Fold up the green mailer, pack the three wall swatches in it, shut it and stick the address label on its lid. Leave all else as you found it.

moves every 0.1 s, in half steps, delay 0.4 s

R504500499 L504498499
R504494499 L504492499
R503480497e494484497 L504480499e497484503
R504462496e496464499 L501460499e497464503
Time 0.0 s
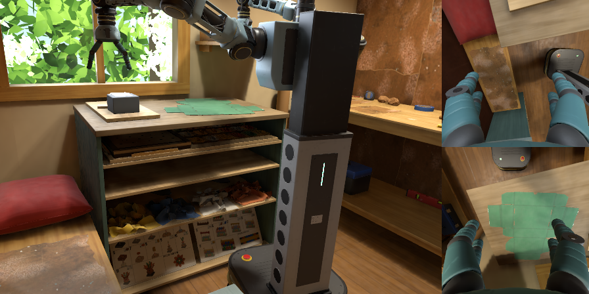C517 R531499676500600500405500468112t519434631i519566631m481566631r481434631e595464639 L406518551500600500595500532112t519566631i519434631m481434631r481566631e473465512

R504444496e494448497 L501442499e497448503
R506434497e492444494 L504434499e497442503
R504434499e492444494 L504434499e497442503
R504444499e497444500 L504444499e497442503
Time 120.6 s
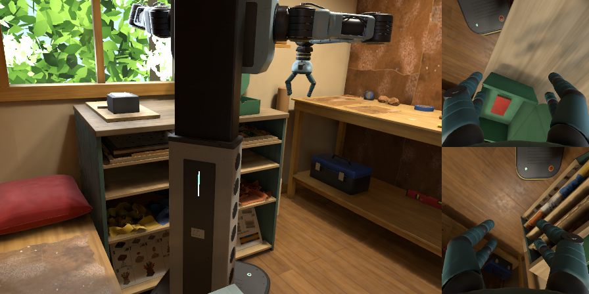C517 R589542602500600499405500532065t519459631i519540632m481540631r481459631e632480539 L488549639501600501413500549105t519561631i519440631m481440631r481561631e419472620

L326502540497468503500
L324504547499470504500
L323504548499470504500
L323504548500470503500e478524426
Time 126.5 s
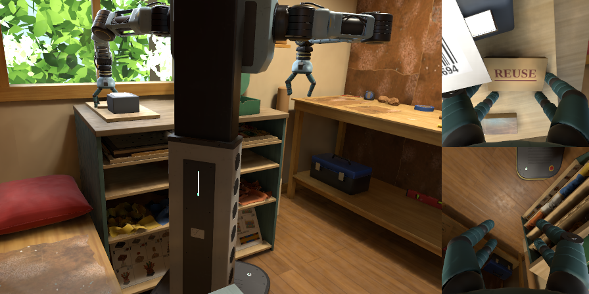C517 R589542602500600499405500532065t519459631i519540632m481540631r481459631e632479539 L367572657500600501404500471088t519552631i519448631m481464631r481542631e392483592

Lm500499500r500495500
Lr500495500
Lr500495500
Lr500495500
Lt500496501i500506501m500504500r500496500
Lt500492501i500513501m500511499r500490499
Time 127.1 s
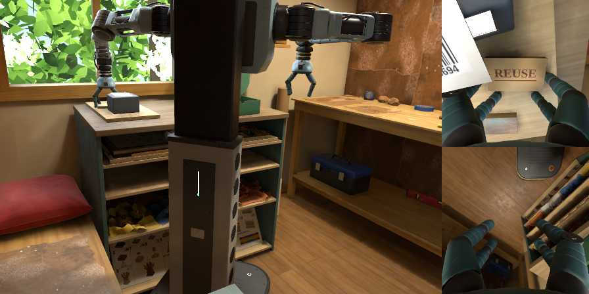C517 R589542602500600499405500532065t519459631i519540632m481540631r481459631e632479539 L367572657500600501404500471088t519552631i519448631m481468631r481535631e392483592

Lt500487501i500520501m500518497r500484497
L501498499i500520501r500485497
L499488501t500485500i500521500m500513497r500487497
L496474504t500485500i500521499
L494450508
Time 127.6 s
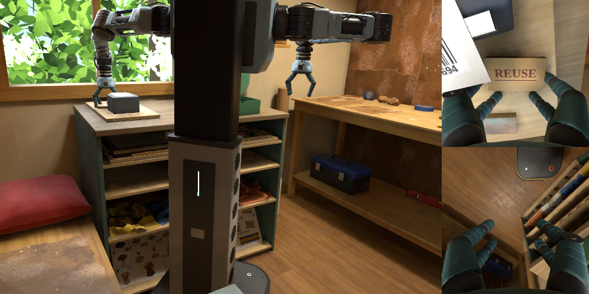C517 R589542602500600499405500532065t519459631i519540632m481540631r481459631e632479539 L367572657500600501404500471085t519551631i519450631m481472630r481530631e392483592

L493426513t500487500i500521499
L493408513
L491400511
L494410508
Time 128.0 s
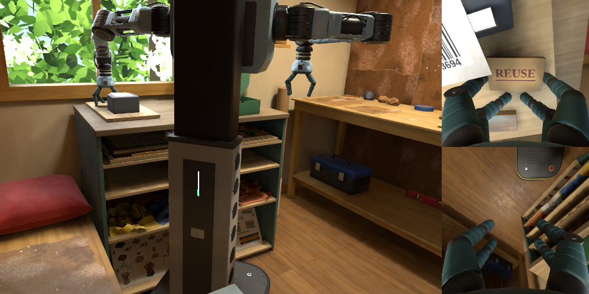C517 R589542602500600499405500532065t519459631i519540632m481540631r481459631e632480539 L366570658500600500404500471080t519548631i519452631m481487627r481515627e392483592

L497428506
L499454501
hold
hold
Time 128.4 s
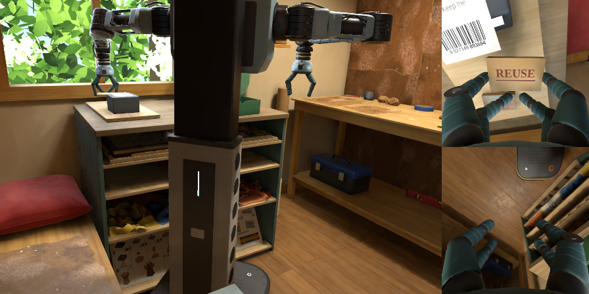C517 R589542602500600499405500532065t519459631i519540632m481540631r481459631e632479539 L365556660500600501404500471078t519547631i519453631m481488627r481514627e391481590

hold
hold
Rt500506500i500495500m500495500r500506500 L526498492500498500500
Rt500512500i500489500m500489500r500512500 L557498486
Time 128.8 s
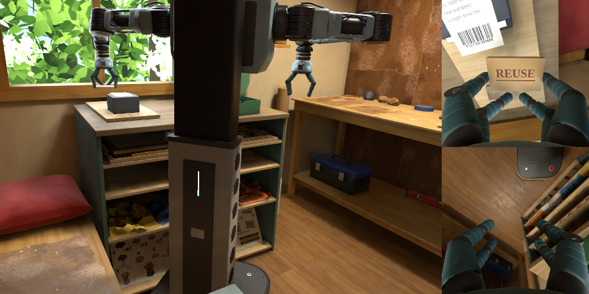C517 R589542602500600499405500532065t519459631i519540632m481540631r481459631e632479539 L365549661500600501404500471078t519547631i519453631m481488627r481514627e391480589

Rt500512500i500489500m500489500 L601496474500496500500
Rt500512500i500488500m500488500r500512500 L635494466500494500500
Rt500512500i500487500m500488500r500512500 L659494459500492500500e486512449
Rt500505500i500493500m500494500r500506500 L669494458499492499500e490514465
Rt500507498i500488497m500488497r500512497 L674496458500492497500e495510480
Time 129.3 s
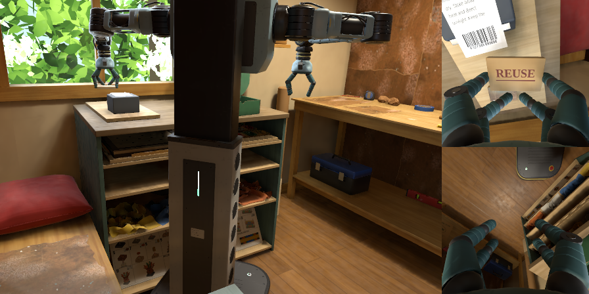C517 R589542602500600499405500532056t519464631i519537632m481537631r481464631e632479539 L367549660500600500404500470078t519547631i519453631m481488627r481514627e390480587

Rt500504500i500495500m500495500r500505500 L673496459500492497500
Rt500508498i500488496m500488496r500512496 L674496458500492497500
Rt500501501i500500501m500499501r500500501 L673496456499492499500
Rt500506498i500490497m500490497r500510497 L674496455497492497500
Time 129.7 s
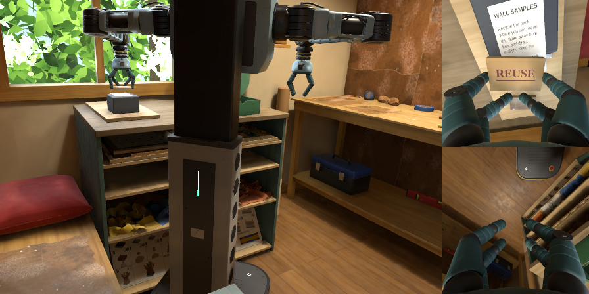C517 R589542602500600499405500532029t519478631i519523632m481524632r481477631e632479539 L390548655499600501406499467078t519547631i519453631m481488627r481514627e387482579

Rt500498502i500504502m500503502r500496502 L673496456497492497500
Rt500498501 L673496456499492496500
L673496456500492497500
L673496456500492497500
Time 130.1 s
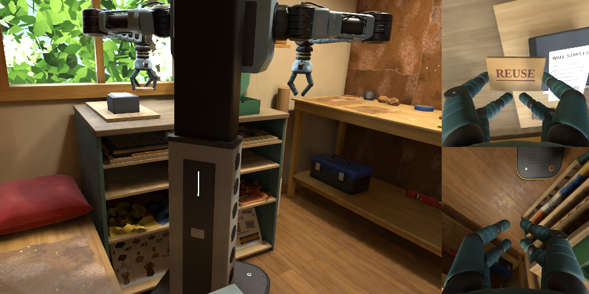C517 R589542602500600499405500532014t519484630i519514630m481515629r481486629e632479539 L417548649499600501407499463078t519547631i519453631m481488627r481514627e387482579

Ri500501500r500499500 L673498462499492499500e571480609
Rm500501500 L667500482499490499500e588478618
L660502508499490499500e606476620
L652506541500488497500e626484614
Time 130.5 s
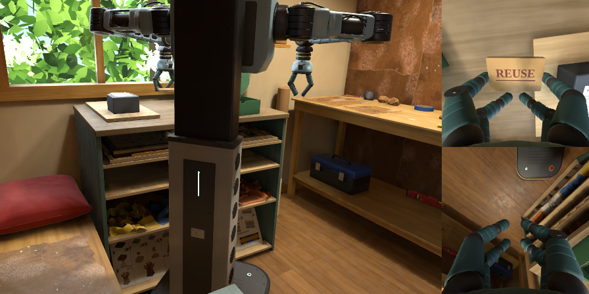C517 R589542602500600499405500532018t519483631i519517631m481516631r481483631e632479539 L444548643499600501409499458078t519547631i519453631m481488627r481514627e391480590

L649508566500488497500e638486603
R500500497 L646510580500488497500
L646508586500488497500
L645508587500488497500
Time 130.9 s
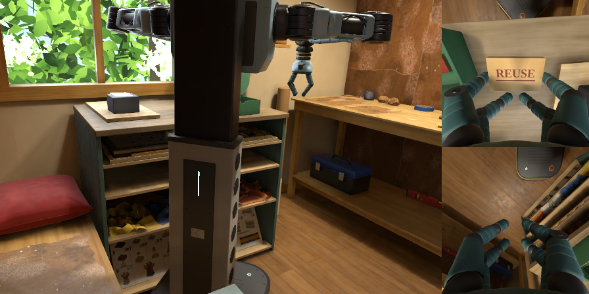C517 R590542602500600499405500532019t519482631i519518631m481518631r481482631e632479539 L470548640499600500411499454078t519547631i519453631m481488627r481514627e403477608

L644510586503488497500
L634518582503490497500
L620532573503490497500
L587562552
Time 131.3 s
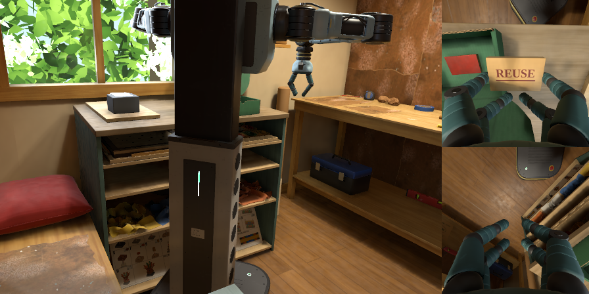C517 R590542602500600499405500532019t519482631i519518631m481518631r481482631e632480539 L493549652499600499415498448078t519547631i519453631m481488627r481514627e425475624

L552590530e591554495
L523600512e557554492
L507590504e535546490
L500566500e520536492
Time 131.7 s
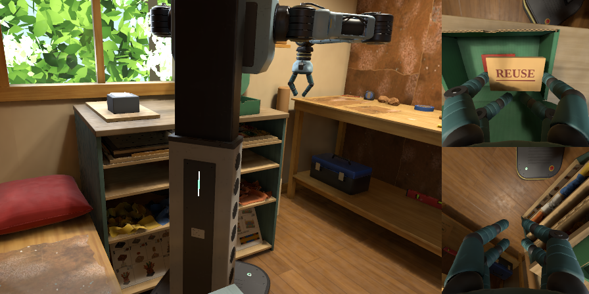C517 R590542602500600499405500532019t519482631i519518631m481518631r481482631e632480539 L515552666499600499418499443078t519547631i519453631m481488627r481514627e450479629

L497544500t500491500i500514500e514524494
Lt500497500i500505500
L499510499t500501500i500499500m500499500r500501500
Lt500503500i500497500m500497500r500503500
